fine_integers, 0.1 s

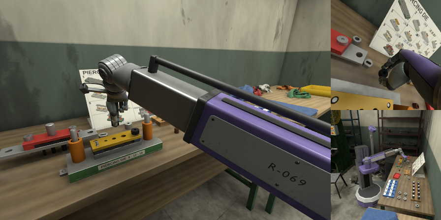R 404 608 90, 0 0 -100, 89 45 0, 21, tips 15 28 122, 23 65 123, 6 64 124, -8 28 66, -17 31 57. Base. Camera -104 337 323, 93 14 -33, 15 -99 0
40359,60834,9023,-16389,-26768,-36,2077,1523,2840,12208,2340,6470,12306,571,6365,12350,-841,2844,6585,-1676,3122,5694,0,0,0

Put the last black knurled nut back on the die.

34833,60600,10729,-16376,-26765,16,646,1523,3340,12108,2340,6270,12306,671,6065,12250,-845,2953,6434,-1676,3122,5994,20,-6,-7
